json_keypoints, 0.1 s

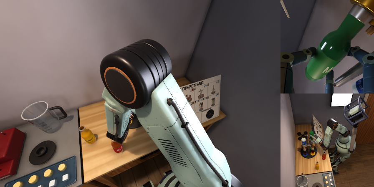R 442 4 288, 67 -72 17, 73 68 -1, 63, tips 0 -33 146, 34 27 147, -33 27 147. Base. Camera 46 179 712, 63 -26 -73, -39 -92 0
{"arm": {"points": [361.2, 90.5, 268.5, 411.2, -24.5, 288.6, 472.2, 32.1, 288.2], "thumb": [0.0, -33.1, 145.6], "index": [34.4, 26.7, 147.0], "middle": [-32.7, 26.7, 146.8]}, "base": [0.0, 0.0, 0.000]}

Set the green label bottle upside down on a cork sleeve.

{"arm": {"points": [360.5, 90.2, 268.9, 416.0, -19.8, 288.7, 466.2, 26.8, 288.4], "thumb": [0.0, -26.2, 139.7], "index": [31.9, 18.2, 145.1], "middle": [-32.2, 18.9, 144.8]}, "base": [-0.1, 0.0, 0.000]}
